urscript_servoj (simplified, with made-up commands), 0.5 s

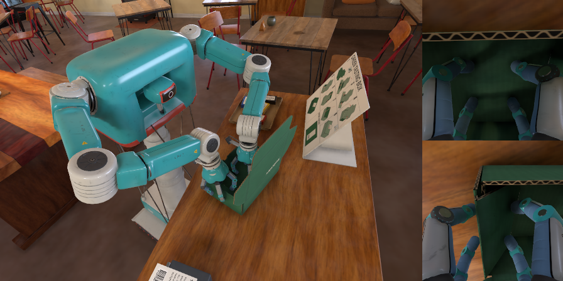R joints 80 42 -84 104 72 -72 40, 459 -110 54, 19 5 -98, 73 67 17, 54, tips 0 -35 123, 40 0 123, 0 33 123, -35 0 123. L joints 76 23 -78 79 78 -80 21, 470 41 15, 0 -1 -100, -65 76 -1, 66, tips 0 40 123, 40 0 123, 0 -39 123, -40 0 123. Torso joints 406. Base. Camera 768 -484 719, -49 56 -67, 79 60 -8
right: servoj([1.3998, 0.7274, -1.4683, 1.8189, 1.2650, -1.2561, 0.6982])
right: rq_move(145)
right: set_thumb([0.000, -0.035, 0.123])
right: set_index([0.040, 0.000, 0.123])
right: set_middle([0.000, 0.033, 0.123])
right: set_ring([-0.035, 0.000, 0.123])
left: servoj([1.3294, 0.3961, -1.3580, 1.3731, 1.3579, -1.4022, 0.3731])
left: rq_move(121)
left: set_thumb([0.000, 0.040, 0.123])
left: set_index([0.040, 0.000, 0.123])
left: set_middle([0.000, -0.039, 0.123])
left: set_ring([-0.040, 0.000, 0.123])
set_torso([0.406])
set_base([0.000, 0.000, 0.0000])

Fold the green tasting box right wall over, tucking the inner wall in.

right: servoj([1.3964, 0.7016, -1.5083, 1.8462, 1.1985, -1.2995, 0.7700])
right: rq_move(177)
right: set_thumb([0.000, -0.028, 0.121])
right: set_index([0.029, 0.000, 0.121])
right: set_middle([0.000, 0.023, 0.120])
right: set_ring([-0.025, 0.000, 0.120])
left: servoj([1.3123, 0.3824, -1.3725, 1.3498, 1.3478, -1.3861, 0.3650])
left: set_index([0.041, 0.000, 0.125])
left: set_ring([-0.038, 0.000, 0.124])
